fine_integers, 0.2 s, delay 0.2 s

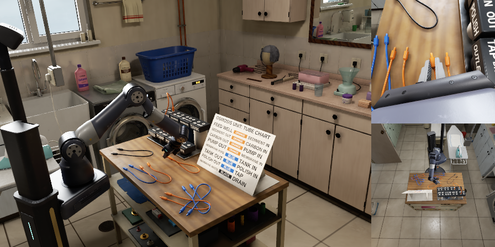R 536 -167 50, 17 63 -76, 98 -15 10, 13. Base. Camera -859 -1200 935, 78 50 -37, 51 -86 -6
53611,-16745,5028,-19670,-17579,-8191,1271,0,0,0

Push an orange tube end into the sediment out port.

53694,-16600,12422,-17950,-23400,-7317,28,-1,6,0
